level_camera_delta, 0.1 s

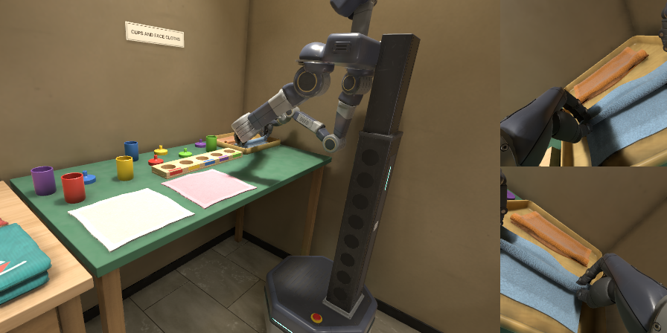R 111 375 1631, -21 97 11, -74 -24 62, 8, tips 12 37 125, 22 51 126, 4 69 125, -13 53 121, -28 55 109. L -19 374 1477, -16 97 19, 75 24 -62, 4, tips 15 -35 125, 21 -54 125, 4 -55 126, -13 -47 122, -27 -49 109. Base. Camera 417, 2 33 94, 100 -7 0

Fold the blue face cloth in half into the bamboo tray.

R493485506501500501492t503506499i499496498m500500500r500500500l500500500 L493484506501500501496t500497499i500502499m500501500r500500500l500500500 B500500500
